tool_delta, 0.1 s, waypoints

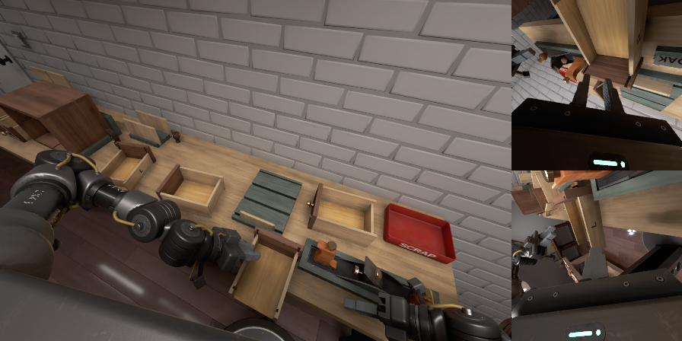R 229 587 91, -75 57 33, 53 82 -22, 0. L -8 566 210, 71 69 16, -51 34 79, 25. Base. Camera 1576, 0 74 67, 100 0 0

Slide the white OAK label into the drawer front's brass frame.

R499500501499499499500 L494527502496522529500 B500500501
